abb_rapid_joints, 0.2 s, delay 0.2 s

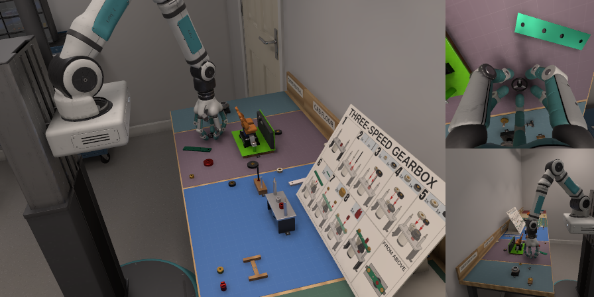R joints -31 39 121 1 20 -82, 426 218 17, -1 0 -100, -37 93 0, 44, tips 0 -31 147, 29 -9 147, 18 24 147, -18 24 147, -29 -9 147. Torso joints 771. Base. Camera 313 -1048 709, 10 85 -52, 98 -18 -11
MoveAbsJ [-30.6,39.1,121.4,0.7,19.6,-81.9], vmax, fine, tool0;
g_MoveTo 44.3;
Set_thumb [0.0,-30.6,146.7];
Set_index [28.6,-9.1,146.6];
Set_middle [17.6,24.0,146.6];
Set_ring [-17.6,24.4,146.6];
Set_little [-28.5,-9.3,146.7];
Set_torso [771.5];
Set_base [0.0,0.0,0.0];

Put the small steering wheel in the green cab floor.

MoveAbsJ [-30.6,39.5,121.2,0.7,19.4,-81.9], vmax, fine, tool0;
g_MoveTo 40.5;
Set_thumb [0.0,-27.0,146.6];
Set_index [25.1,-8.6,146.6];
Set_middle [15.6,21.5,146.6];
Set_ring [-15.5,21.9,146.6];
Set_little [-25.4,-8.7,146.5];
